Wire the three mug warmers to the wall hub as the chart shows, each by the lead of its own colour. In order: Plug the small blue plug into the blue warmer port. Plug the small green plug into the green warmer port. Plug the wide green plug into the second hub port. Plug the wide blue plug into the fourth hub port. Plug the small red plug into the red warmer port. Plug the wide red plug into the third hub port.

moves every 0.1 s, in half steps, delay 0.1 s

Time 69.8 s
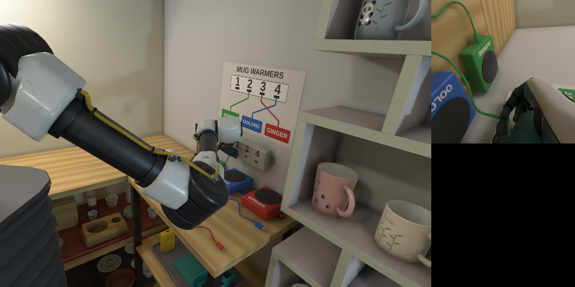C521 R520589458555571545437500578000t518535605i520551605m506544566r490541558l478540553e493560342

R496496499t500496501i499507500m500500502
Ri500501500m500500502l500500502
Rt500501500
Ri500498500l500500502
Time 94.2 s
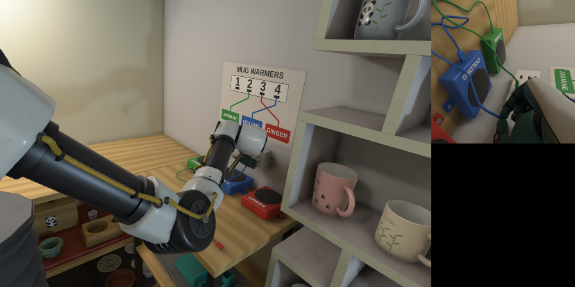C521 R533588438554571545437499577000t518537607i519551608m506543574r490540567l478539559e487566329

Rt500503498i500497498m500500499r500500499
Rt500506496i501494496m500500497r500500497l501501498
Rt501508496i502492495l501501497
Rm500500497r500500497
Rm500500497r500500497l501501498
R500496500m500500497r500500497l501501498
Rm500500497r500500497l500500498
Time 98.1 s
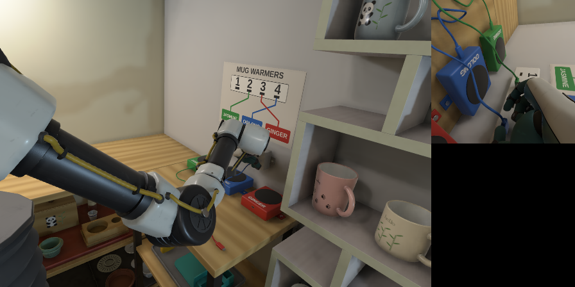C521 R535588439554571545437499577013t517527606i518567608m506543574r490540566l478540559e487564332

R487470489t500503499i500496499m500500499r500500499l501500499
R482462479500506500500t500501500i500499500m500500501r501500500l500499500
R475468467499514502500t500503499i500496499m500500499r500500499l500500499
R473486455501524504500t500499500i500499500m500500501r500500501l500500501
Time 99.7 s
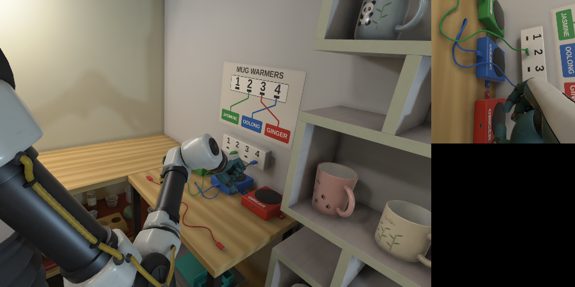C521 R521595406560580500508494599008t517530607i518564608m506543574r490540566l478539560e473581309

R480522447501538509500
R481520448499538508500
R481520448500538506500
R481520449500538506500
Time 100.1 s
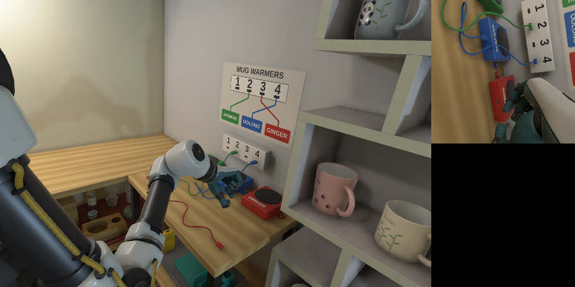C521 R517600394553584486535494593008t517530607i518564608m506543574r490540566l478539560e467585305

R480522447499540508500
R481520448499538508500
R483518448499538508500
R484518453500534506500
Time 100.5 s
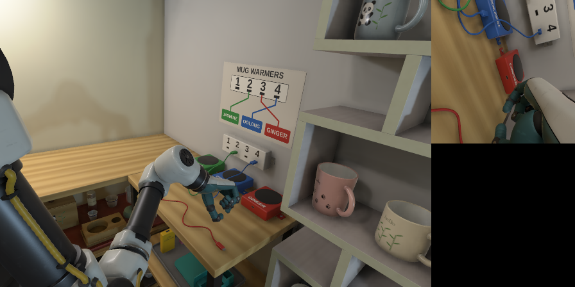C521 R513604385544586474556496582008t517530607i518564608m506543574r490540566l478539560e461587303

R484516459500530506500
R487512468499522504500
R492506479499516504500
R494504485499510502500
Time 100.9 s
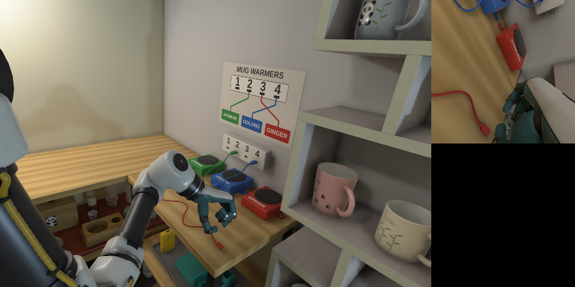C521 R510608375532588465575499567008t517530607i518564608m506543574r490540566l478539560e459588301

hold
hold
hold
R497510503
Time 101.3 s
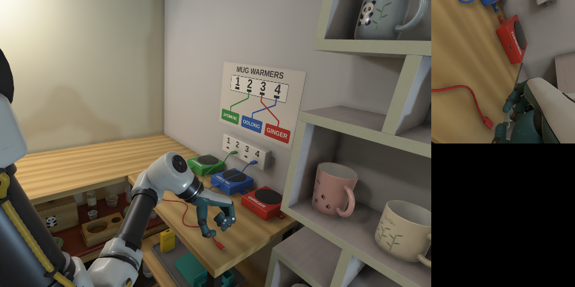C521 R509609373530588464578500563008t517530607i518564608m506543574r490540566l478539560e458588300

R495522503
R493532502
R493534502498500499500
R495530503
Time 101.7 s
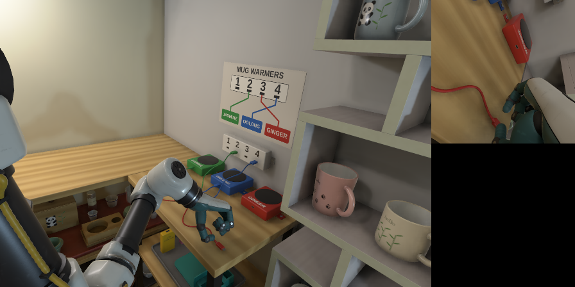C521 R508614373530588464578500563008t517530607i518564608m506543574r490540566l478539560e456589300

R497522501500500500500
hold
hold
hold
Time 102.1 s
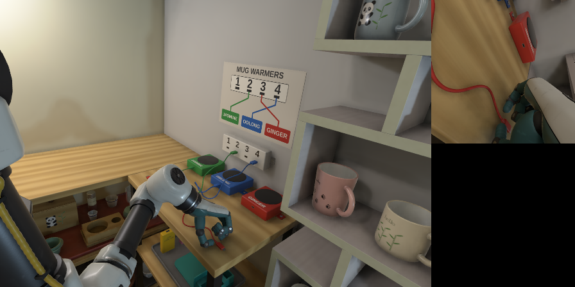C521 R508618374530588463578500563008t517530606i518564607m506543574r490540566l478539560e455589300

R497504501t500505500i500496500
R496504501
R496502501
Ri501496501
hold
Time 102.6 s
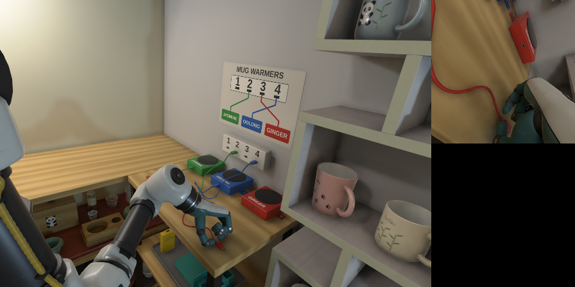C521 R508618374530588464578499563003t517534606i518561607m506543574r490540566l478539560e454589300

Rt501501500i501496501
Rt500502500i500496501
Rt500502500i500496500
Rt500502500i500496500
R496504499t500503500i500496500
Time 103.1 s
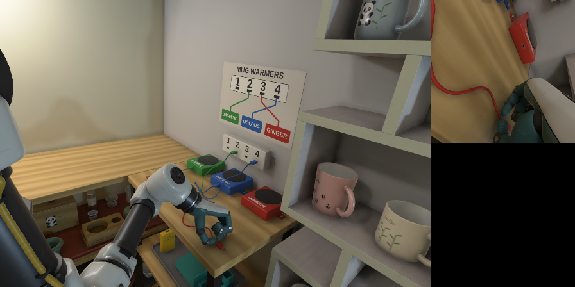C521 R508618374530588464578499563000t517537606i519557607m506543574r490540566l478539560e454589301

R494504500i500496501
Ri500496501
R496504501t500503500i500496500
R496504499t501504500i501496500
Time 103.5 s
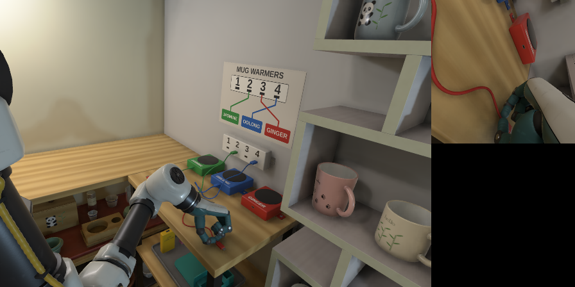C521 R508618375530588464578499563000t517539606i519554607m506543574r490540566l478539560e454589301

Ri501496500
Rt501500499i500499500
Rt501508495i501493496m500501498r500500498l500500499
Rt502515490i502486491m500500497r500500497l501500497
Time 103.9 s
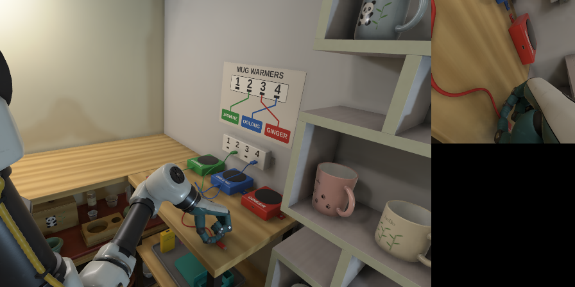C521 R508617375530588464578499563000t517540607i519553608m506543574r490540566l478539560e454589301

Rt503519487i504483488m500500497
Rm500500497r500500497
Rm500500497r500500497l501500498
R496502499m500500497l501500498
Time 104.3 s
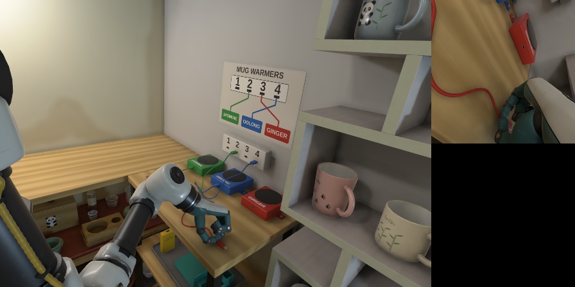C521 R508618375530588464578499563000t517540607i519552607m506543570r490540563l479539557e454589301

R497492497m500500497r500500497l500500498
R497478497m500500497r500500497l500500498
R496462499498494499500t503518488i503484489m500500497l500500498
R495456503498488499500t502513492i502488493m500500497r500501497l500501498
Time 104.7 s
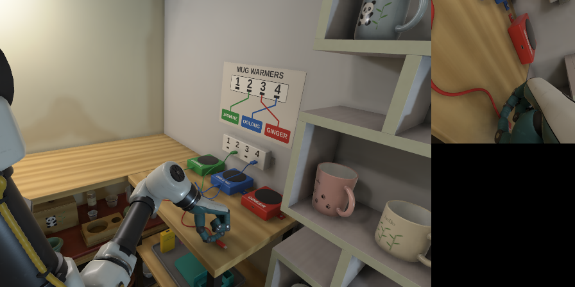C521 R508615374530588463577500563000t517540607i519552608m506544567r491540560l479539554e454589301

R497464508498478499500t502509494i502492495m500500497l500501498
R501476511496468499500
R500486513496462499500t501510494m500501498r499501499l500501499
R500488513496462499500r499501499l500501499
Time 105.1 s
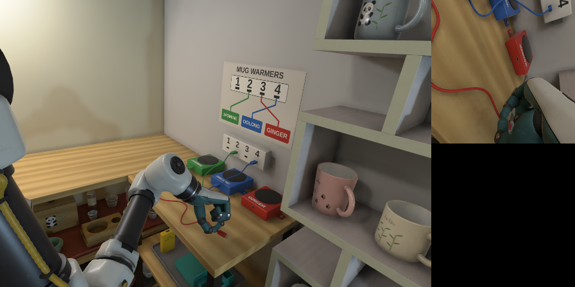C521 R508610376536587467565501576000t517539607i519552608m506544563r491541557l479540552e457588300

R502486513496462499500
R502488513496462501500m500501500r500501499l500501499
R502486513496462501500r500502499
R501486511496462499500
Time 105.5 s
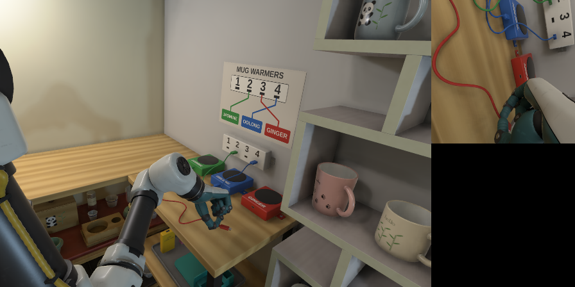C521 R509608379544586474545503589000t517539607i519552608m506545562r490542556l478541551e462587295

R501488511496462499500
R502490513497462501500
R502496513497462501500
R502498513496462499500t502512493i502490493
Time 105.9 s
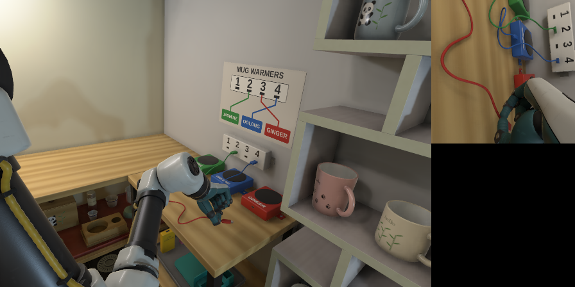C521 R510606382550585486517506598000t517539607i519552608m506545563r490543556l478542551e471583290

R503504511496460499500t502514492i502488492
R502506513496462499500
R503508511496462501500t501511494i501490494
R504508514496462501500i501491494
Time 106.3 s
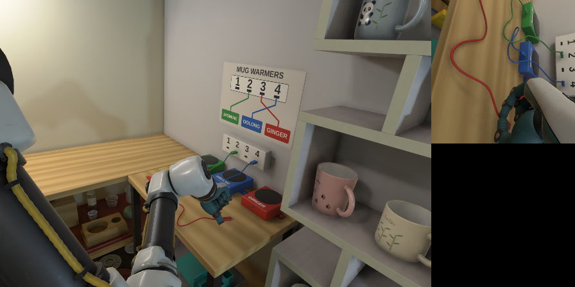C521 R511607385553585497490509599000t518540607i520552608m506545563r490543556l478542551e480577286

R504508512497462501500t501512493i501489493
R504508512498462499500t501514491i501487491
R504508512496462499500t503515490i503486490
R506508515496462499500t502515490
